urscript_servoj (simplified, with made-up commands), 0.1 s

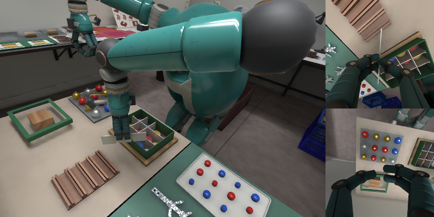R joints 116 75 -74 114 108 -92 -48, 445 -193 239, 0 0 -100, -41 91 0, 13, tips 0 -15 130, 12 15 130, -12 15 130. L joints 118 62 -97 111 -80 76 -45, 452 153 114, -4 7 -100, -44 -89 -4, 0, tips 0 7 145, 12 -7 146, -12 -7 146. Torso joints 416. Base. Camera 601 502 478, -52 -63 -58, -81 58 10
right: servoj([2.0276, 1.3065, -1.2976, 1.9912, 1.8768, -1.6137, -0.8450])
right: rq_move(229)
right: set_thumb([0.000, -0.015, 0.130])
right: set_index([0.012, 0.015, 0.130])
right: set_middle([-0.012, 0.015, 0.130])
left: servoj([2.0597, 1.0800, -1.6851, 1.9434, -1.3999, 1.3243, -0.7832])
left: rq_move(255)
left: set_thumb([0.000, 0.007, 0.145])
left: set_index([0.012, -0.007, 0.146])
left: set_middle([-0.012, -0.007, 0.146])
set_torso([0.416])
set_base([0.000, 0.000, 0.0000])

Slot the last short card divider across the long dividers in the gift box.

right: servoj([2.0253, 1.3054, -1.2991, 1.9917, 1.8750, -1.6119, -0.8445])
left: servoj([2.0776, 1.0991, -1.7086, 2.0539, -1.3718, 1.3072, -0.4551])
left: set_thumb([0.000, -0.004, 0.140])
left: set_index([0.012, 0.001, 0.143])
left: set_middle([-0.012, 0.000, 0.143])
set_base([0.000, 0.000, 0.0001])
